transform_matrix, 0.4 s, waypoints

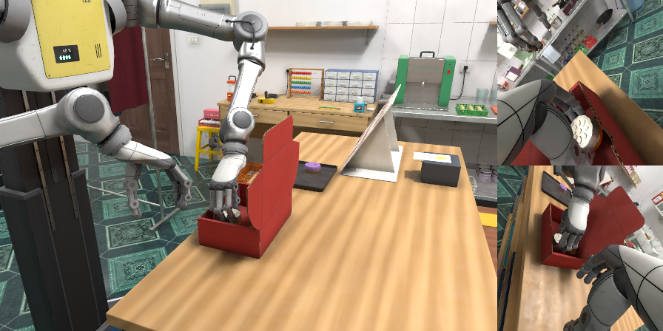R 487 -198 1018, 14 -10 -98, 58 82 0, 71, tips 11 7 134, 25 95 136, 6 94 135, -11 95 131. L 538 13 908, 17 1 -98, 0 100 1, 50, tips 13 -18 134, 25 -84 135, 7 -85 135, -12 -79 131. Base. Camera 943 -759 1366, -38 85 -35, 91 41 -1
right matrix: -0.806 0.576 0.140 0.487 0.567 0.818 -0.101 -0.198 -0.173 -0.002 -0.985 1.018; gripper: 0.071; thumb: 0.011 0.007 0.134; index: 0.025 0.095 0.136; middle: 0.006 0.094 0.135; ring: -0.011 0.095 0.131
left matrix: -0.985 -0.002 0.172 0.538 -0.001 1.000 0.009 0.013 -0.172 0.008 -0.985 0.908; gripper: 0.050; thumb: 0.013 -0.018 0.134; index: 0.025 -0.084 0.135; middle: 0.007 -0.085 0.135; ring: -0.012 -0.079 0.131
base: 0.000 0.000 0.000

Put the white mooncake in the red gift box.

right matrix: -0.805 0.576 0.142 0.487 0.566 0.817 -0.105 -0.198 -0.176 -0.004 -0.984 1.018; gripper: 0.072; thumb: 0.011 0.008 0.134
left matrix: -0.985 -0.013 0.173 0.538 -0.012 1.000 0.011 0.013 -0.173 0.009 -0.985 0.876; gripper: 0.036; thumb: 0.012 -0.028 0.133; index: 0.025 -0.078 0.135; middle: 0.007 -0.081 0.135
